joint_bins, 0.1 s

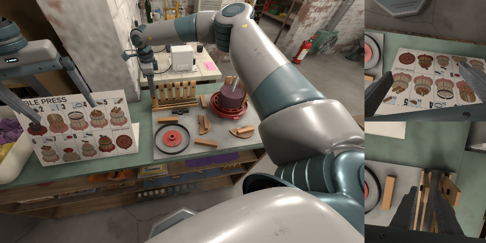R joints 103 22 -112 72 -73 77 -28, 730 -154 156, 0 0 -100, 96 -28 0, 33. L joints 112 35 -88 111 -68 97 -103, 520 144 334, 0 0 -100, 0 100 0, 128. Torso joints 668. Base. Camera 126 -34 609, 58 -28 -76, -44 -90 0

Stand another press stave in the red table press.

127 128 128 128 127 127 128 65 128 128 128 128 128 128 128 255 128 128 128 128
